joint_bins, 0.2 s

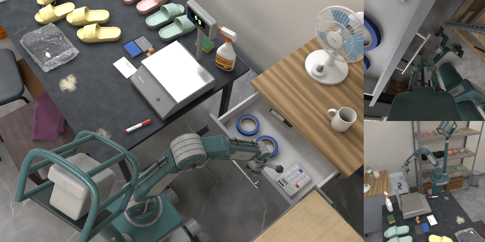R joints 109 27 106 -10 44 -141, -162 -464 116, -13 -2 -99, -63 77 7, 7. Camera -392 77 1580, 38 -27 -89, -59 -81 -1

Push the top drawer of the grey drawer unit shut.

135 120 148 153 110 139 29
